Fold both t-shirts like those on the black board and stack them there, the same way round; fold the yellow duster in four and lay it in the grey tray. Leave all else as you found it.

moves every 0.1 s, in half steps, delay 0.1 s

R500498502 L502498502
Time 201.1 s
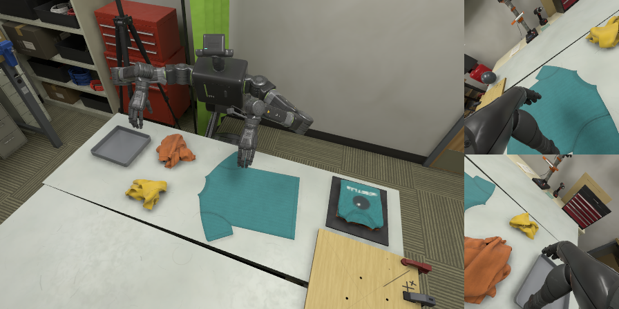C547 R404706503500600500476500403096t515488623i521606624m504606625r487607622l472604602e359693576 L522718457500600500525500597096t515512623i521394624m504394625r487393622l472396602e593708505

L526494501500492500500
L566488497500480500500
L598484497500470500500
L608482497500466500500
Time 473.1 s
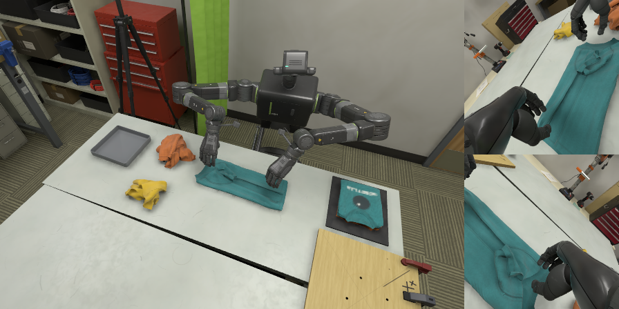C547 R490731459503600506474506404031t515524625i521570626m504570625r487570622l473571609e445694542 L555726430500600500581500559027t515474624i521433626m504432626r487432621l472430609e653670457

R529530487512538497500e519494437
R529530485512540497500 Le500500500
R527528485510536496500
R518522491508524498500 L502496502
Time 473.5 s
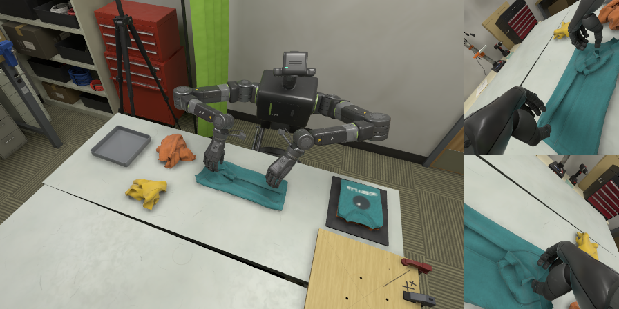C547 R495737456508599513450515415031t515524625i521570626m504570625r487570622l473571609e448693530 L556726430500600500581500559027t515474624i521433626m504432626r487432621l472430609e653671457

R510520498
R504516502
R502516502
R502516500
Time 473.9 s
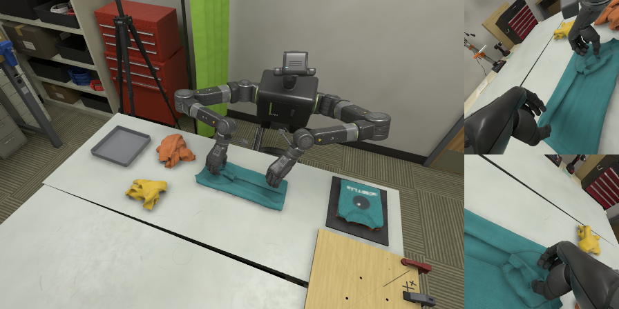C547 R497741455510598515444518419031t515524625i521570626m504570625r487570622l473571609e450694525 L556726430500600499581500559027t515474624i521433626m504432626r487432621l472430609e653670457

R504516502
R508508508
R511502515
R513498519
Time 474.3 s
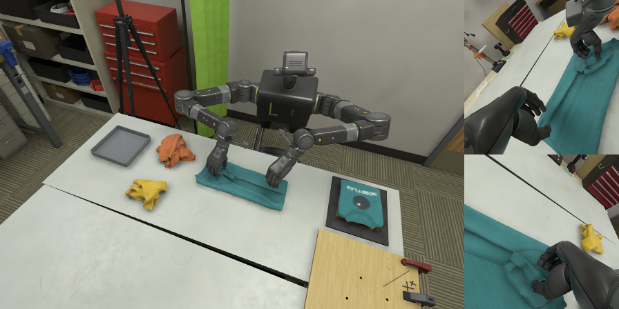C547 R497744456510598515444518419031t515524625i521570626m504570625r487570622l473571609e450695525 L556726430500600500581500559027t515474624i521433626m504432626r487432621l472430609e653670457

R513498519
R513498519
R513498519
R515498519
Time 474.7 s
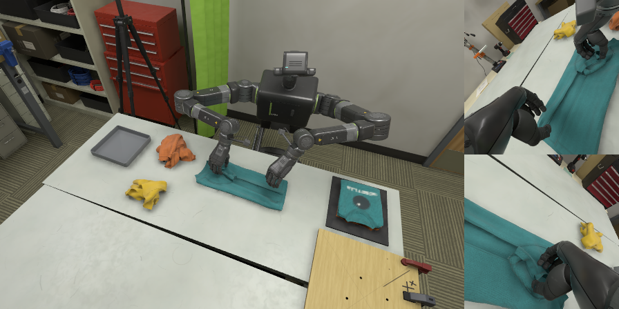C547 R500744459510598515445517419031t515524625i521570626m504570625r487570622l473571609e450696526 L556726430500600499581500559027t515474624i521433626m504432626r487432621l472430609e653670457

R513496519
R515496519
R513498519
R515498519
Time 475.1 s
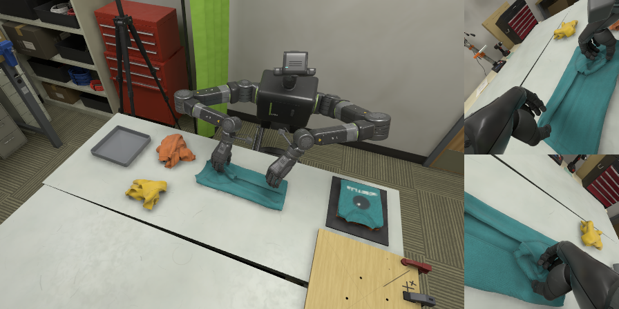C547 R502744462510598515444517419031t515524625i521570626m504570625r487570622l473571609e450696526 L556726430500600500581500559027t515474624i521433626m504432626r487432621l472430609e653670457

R513498519
R513498519
R513498519
R513498519
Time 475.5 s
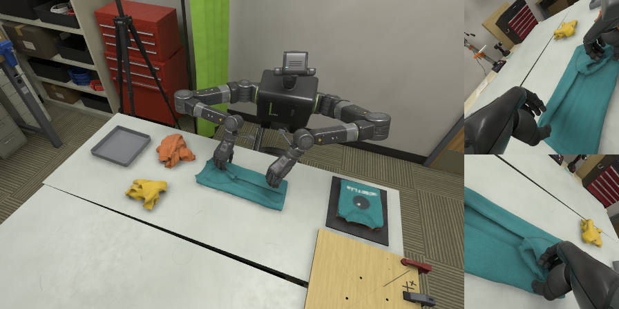C547 R505744466510598515445517419031t515524625i521570626m504570625r487570622l473571609e450696526 L556726430500600500581500559027t515474624i521433626m504432626r487432621l472430609e653670457

R513498519e502492498
R513498519
R515498517
R513498517
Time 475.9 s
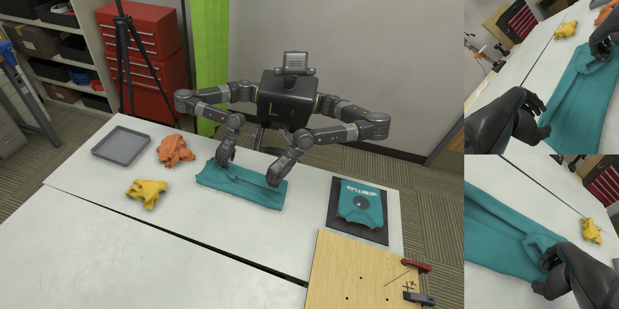C547 R507744469510598515444517419031t515524625i521570626m504570625r487570622l473571609e450695526 L556726430500600499581500559027t515474624i521433626m504432626r487432621l472430609e653670457

R511496517498498500500
R501486514494488502500
R492478510492476504500
R484472505490470506500
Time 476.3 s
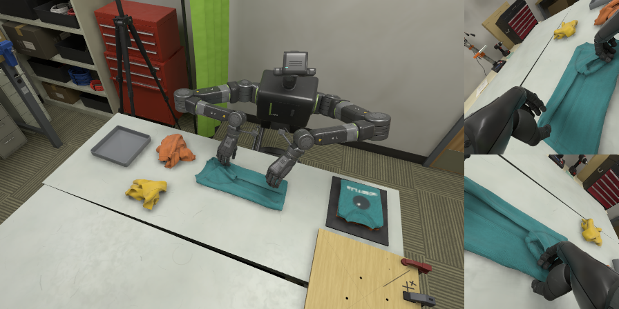C547 R508743472508599513449515416031t515524625i521570626m504570625r487570622l473571609e450695527 L556726430500600500581500559027t515474624i521433626m504432626r487432621l472430609e653670457

R484470503488468505500
R484468503488468505500
R484470505488468503500
R482470505488468503500
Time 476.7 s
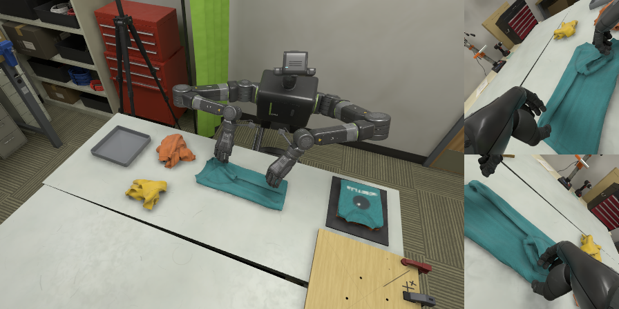C547 R504738472502600506468507406031t515524625i521570626m504570625r487570622l473571609e446694536 L556726430500600500581500559027t515474624i521433626m504432626r487432621l472430609e653670457

R480472503488468503500
R476476495492466504500
R469484486498466502500
R463486482500464500500
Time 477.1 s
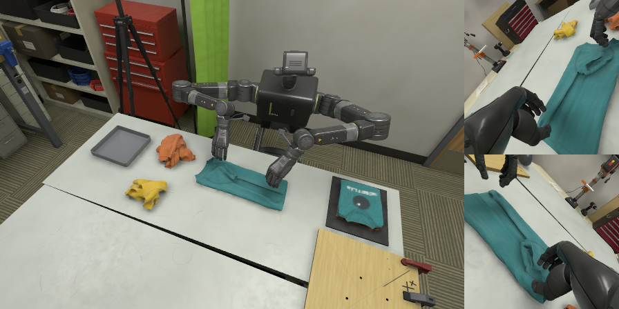C547 R500733471499600500490500401031t515524625i521570626m504570625r487570622l473571609e444695547 L556726430500600499581500559027t515474624i521433626m504432626r487432621l472430609e653670457

R463488480500464498500
R463486480498464500500
R463486480498464500500
R463486482500464500500
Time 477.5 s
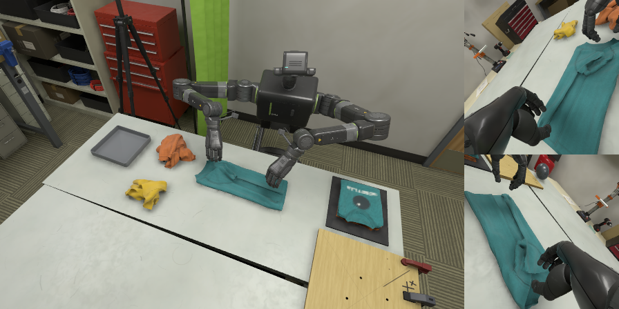C547 R492731467500600500514500401031t515524625i521570626m504570625r487570622l473571609e443696554 L555726430500600500581500559027t515474624i521433626m504432626r487432621l472430609e653670457

R463488482500464500500
R463486480500464500500
R463486480500462500500
R463486480500462502500e501494484
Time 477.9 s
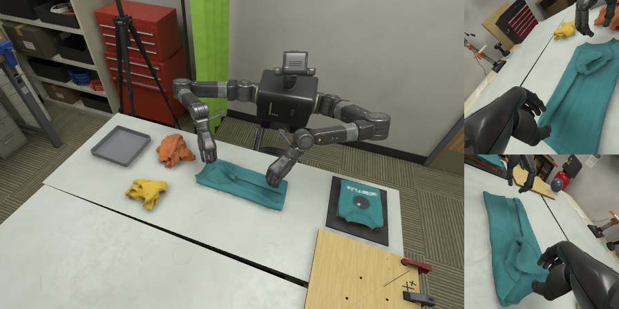C547 R484729463500600500538500407031t515524625i521570626m504570625r487570622l473571609e443697555 L555726430500600499581500559027t515474624i521433626m504432626r487432621l472430609e653670457

R465488482498464502500
R465486482498464500500
R467488482500466500500
R477490487500476500500
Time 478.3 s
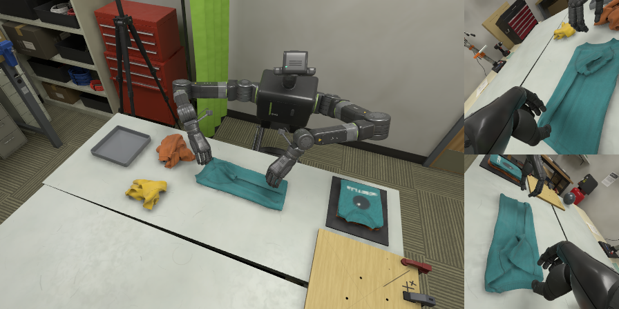C547 R477727460501600500560500420031t515524625i521570626m504570625r487570622l473571609e443696552 L556726430500600499581500559027t515474624i521433626m504432626r487432621l472430609e653670457

hold
hold
hold
hold
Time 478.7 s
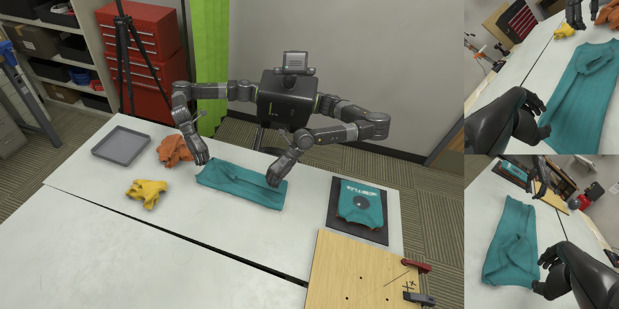C547 R475726458501600500565499424031t515524625i521570626m504570625r487570622l473571609e444696549 L555726430500600499581500559027t515474624i521433626m504432626r487432621l472430609e653670457

R502502496500494500500t500498500i500502500m500502500r500502500l500503500 L471504523500514500500t500503501i500497500m500497500r500497500l500497500
R502508490498486500500 L440508543500528498500t500504501i500495500m500496500r500495500l500495500
R503512486498482500500t500498500 L419512558502536498500t500503500i500496500e435508483
R501512488498482498500 L421510558500536498500e429510484
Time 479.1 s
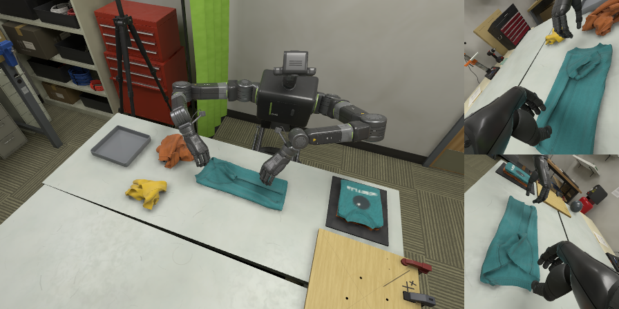C547 R475727457501600499570499428034t515523625i521571626m504571625r487572622l472574609e444696548 L548727435501600500587499549033t515477625i521429626m504429626r487429621l472427609e649671455

R503508488500484498500 L421510560500538498500e429514486
R505510488500484498500 L421512560500538498500e422518488
R505508486498482500500 L421508556500536500500e424518492
R503512488498482500500 L421512558500536500500e420524494
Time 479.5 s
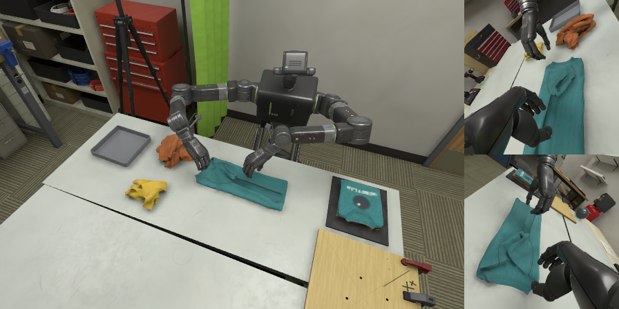C547 R475730454502600499577498437035t515522625i521572626m504572625r487572622l472574609e445697543 L532730447503600499597497525034t515478624i521428626m504428626r487427621l472426609e635673453

R503510486498482500500 L421510558500538500500e418526498
R503508486498484498500 L423510558500536500500
R503508486498484498500 L423508558500536500500
R503510488498484498500 L421510558500536498500
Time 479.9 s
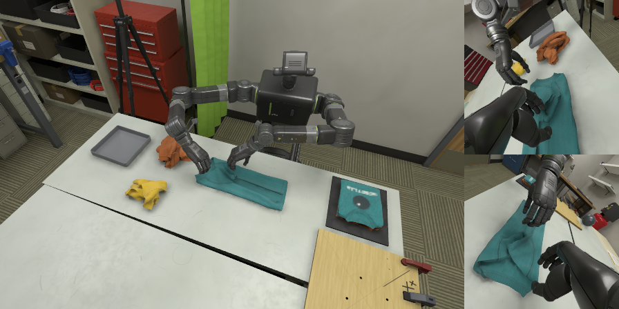C547 R475732451503600498584496446035t515522625i521572626m504572625r487572622l472574609e446698539 L517732458503600499600497500034t515478624i521428626m504428626r487427621l472426609e619677453

R503510486500482500500 L421510558500536498500
R503510488500482500500 L421512558500536500500e405536525
R503508486498482498500e509500470 L423512556500536500500e406532533
R503510488498484498500 L427510554500534500500e408532540
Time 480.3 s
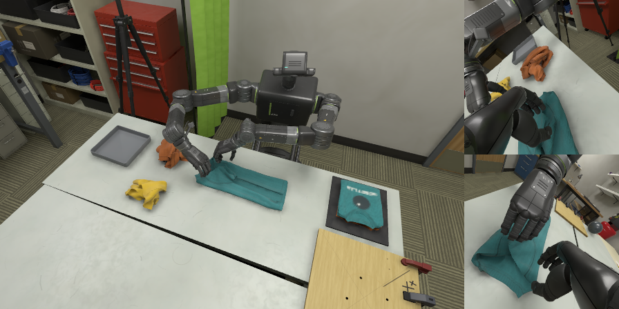C547 R475735449504600498590495457035t515522625i521572626m504572625r487572622l472574609e447700533 L501735469504600498597495476034t515478624i521428626m504428626r487427621l472426609e602684457

R502514492 L446514539500524500500e428528535
R502522498500496502500 L469522522
R504528502 L486528507
R504528500 L488528507
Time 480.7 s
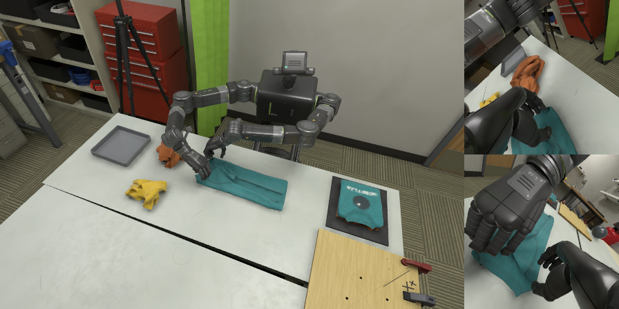C547 R475739447505600498593495462035t515522625i521572626m504572625r487572622l472574609e448700530 L491739476505600498593495463034t515478624i521428626m504428626r487427621l472426609e588689463

R502528500500500500500 L488528505
R500526502 L488526507
R502522502 L494522506
R502514502 L498516504
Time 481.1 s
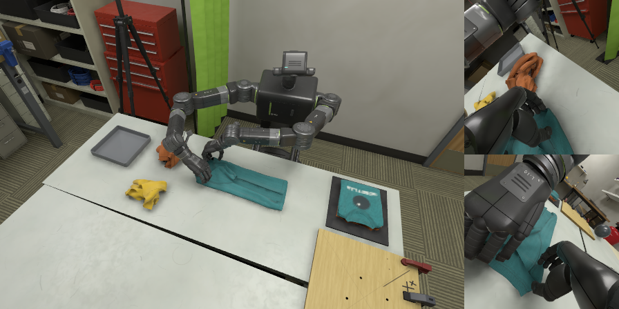C547 R475745447505600498593495463035t515522625i521572626m504572625r487572622l472574609e448702530 L488745477505600498593495463034t515478624i521428626m504428626r487427621l472426609e586693464

R504510502 L502512502
R504510502 L502512502
R502512502 L502512500
R502512502 L502512500
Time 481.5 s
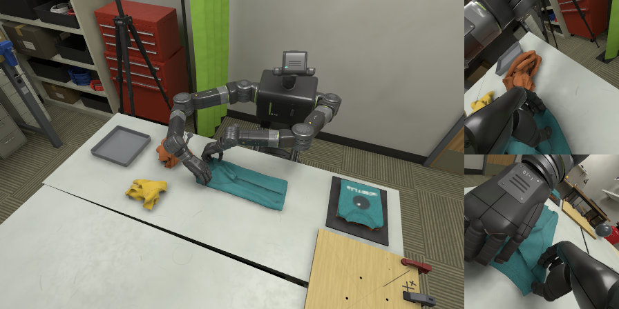C547 R475748447505600498593495463035t515522625i521572626m504572625r487572622l472574609e448703531 L488748477505600498593495463034t515478624i521428626m504428626r487427621l472426609e585695465

R502512500 L504512500
R502510500 L504510502
R502506500 L504508502
Lt500501500
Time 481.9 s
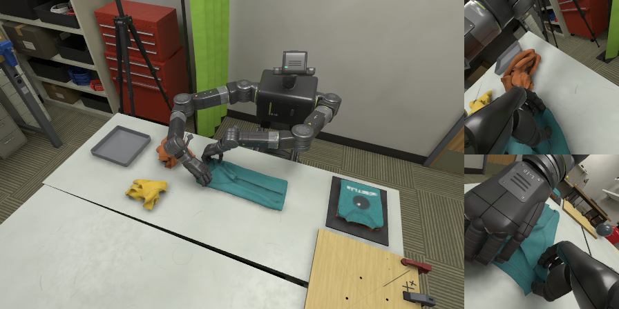C547 R475750447505600498593495463035t515522624i521572626m504571625r487572622l472574609e448704531 L488750477504600498593495463034t515478624i521428625m504429625r487427621l472426609e585696464

Lm500499500
Lm500498500
hold
Rt500503500i500496500m500498501r500497500l500497500 Lt500498500i500503500m500501501r500502500l500503500
R504502500t500506500i500494500m500496501r500494500l500494500 L506504500t500496500i500505500m500503501r500505500l500505500
R506502500i500494500m500495500 L508504498i500505500m500503501l500505500
R508504500t500505500i500494500m500494500r500494500l500495500 L510504496t500496500i500505500m500504501r500505500l500505500
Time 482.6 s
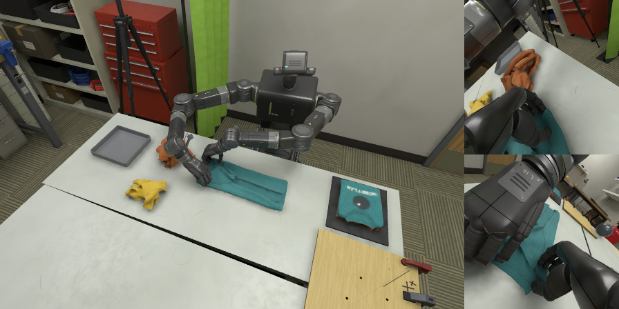C547 R475750447505600498593495463030t515524624i521569626m504570626r487569622l472571609e448705530 L488750477504600498593495463031t515477624i521431625m504431625r487429621l472428609e585696464

R508504500t500505500i500493500m500495500r500494500l500495500 L510504498t500496500i500505500m500504501r500505500l500505500
R508502498i500493500m500495500r500494500 L510506498t500496500i500505500m500504500l500505500
R508504498t500505500i500493499m500495500r500494500l500495500 L510506496t500496500i500505500m500505500r500505500l500505500
R508504498t500505500i500492499m500495500r500494500l500496500 L512506497t501496500i500506500m500504500r500505500l500505500
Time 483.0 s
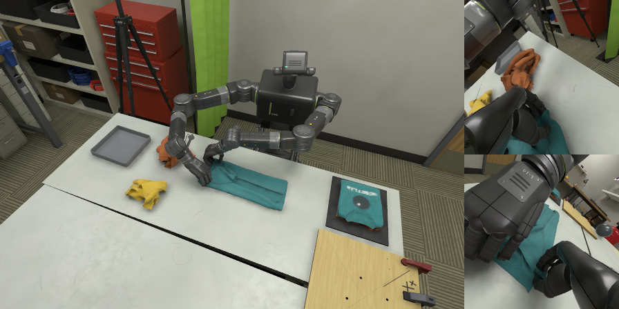C547 R477750446505600498593494463018t515530625i521562626m504563625r487562622l472565609e448705530 L489750477504600498593495463021t514473624i521437626m504436625r487436621l472434609e586696464

R508504500t500505499i500493499m500495500r500494500l500496500 L512504497t500496501i500506500m500504501l500505500
R508504500t500506500i500494500m500495501r500494500l500496500 L512504497t500496500i500506499m500504500r500505500l500505500
R506504500t500506500i500494500m500495501r500494500l500496500 L510506496t500496500i500507499m500505500r500505500l500505500
R506504500i500494499m500495500r500494499l500496500 L510506498t500495500i500506500m500505500r500505500l500505500
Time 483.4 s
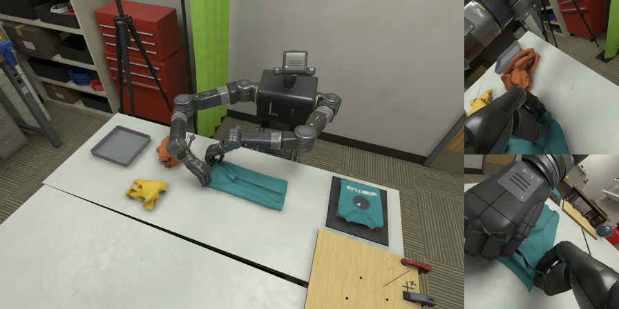C547 R478750446505600497593494463007t515534625i521555626m504556625r487554622l472560609e449705529 L490750476504600498593495463011t515468624i521443626m504441625r487441621l472441609e587696463

R508504500t500508499i500492498m500494499r500494499l500495500 L510506498i500505500m500505500r500505500l500505500
Rt500504499m500494499l500495500 Lt500495500i500507499m500505500r500505500l500505500
Rm500494500l501495500 Lt501494500i500508498m500506500r500505500l501505500
Rt502518495i499492497m500496498l501495500 Lt501498500m500506500r500505500l501504500
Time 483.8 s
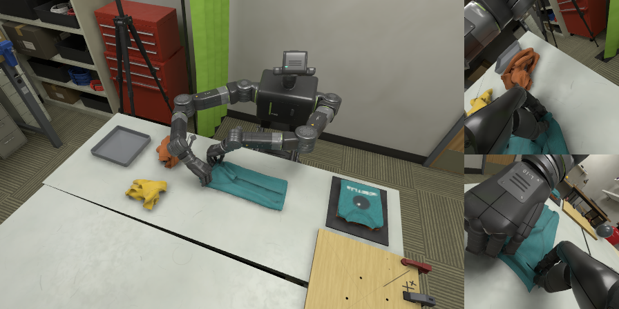C547 R479750446505600498593494463003t514534626i522551626m504551626r487547621l472554609e449705529 L491750476504600498593495463004t514465625i521446627m504445626r487448622l472447609e588696462

Rt503530489i498487494m501494496 Lt501495499i499505499m501502499
Rt505539483i497482492m501492495 Lt502482494i498510496m501506497
Rm501491495 Lt503470488i498516493m501508495
Lt505464483i497520490m501511494
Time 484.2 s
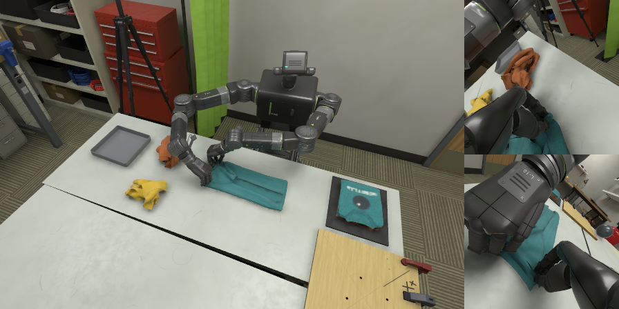C547 R479750446505600497593494463001t515536625i522552626m504551626r487546621l473549609e449705529 L491750476504600498593495463002t514465625i521449626m504447626r487452622l473451609e588696462

Rt504537483i496481491m501490495
Lt506466484i501521491
Rt504538483
Ri496480491m501489495
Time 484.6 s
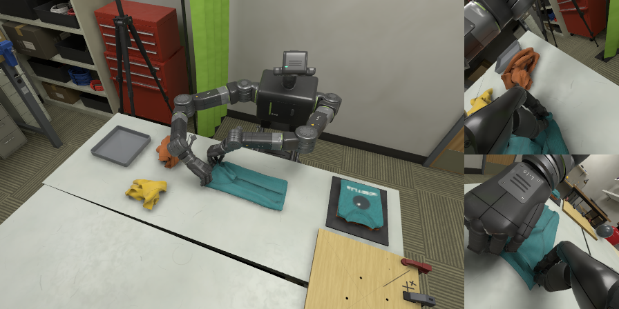C547 R479750446505600498593494463000t515536626i523551626m503551626r487546621l473549609e449705529 L491750476504600497593495463000t514462624i522449626m505447626r487452622l473451609e589696462

R504498500 L508500500502500500500
R508486498502500504500 L512486499502500502500
R512474495502500506500 L516474495502500504500
R516462495502500506500 L516464495502500506500
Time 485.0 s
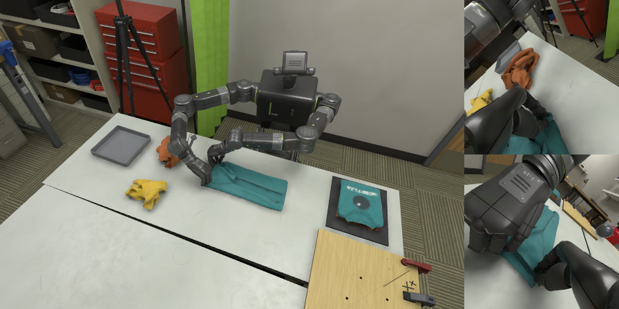C547 R479749445504600498593495463000t514536626i522551626m502551626r487546621l473549609e449705529 L492749476504600498593496463000t514463625i522450626m505447626r487452622l473451609e590696461

R516460497502500506500e505478486 L516460497504500506500
R514462499502500506500e505476486 L516462499504500506500
R514464497504500506500 L514464497502500506500m500510495
R514462497504500506500 L514464497502500506500
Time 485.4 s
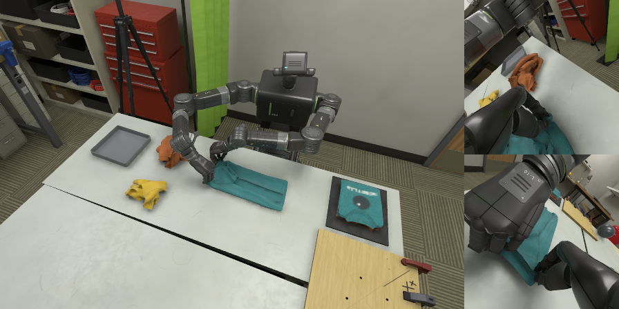C547 R482742444500600499593500463000t515537626i522551626m502551626r487546621l473549609e449701527 L495742474500600500593500463000t514462625i522450626m505447626r487452622l473451609e594694459

R516464495502500506500 L514464497502500506500
R514464497502500506500 L516464497504500506500
R512470499 L514472499
L508482498
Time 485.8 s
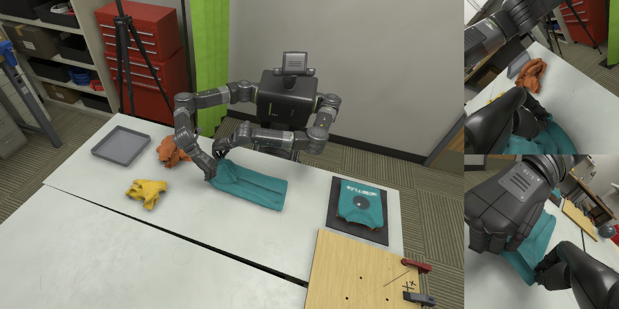C547 R484736443496600501593504463000t515537626i522551626m502551626r487546621l473549609e451697524 L497736474496600501593504463000t514462624i522450626m504448626r487452622l473451609e598692457

R504494500
hold
hold
R516482495502500504500 L516484497502500504500
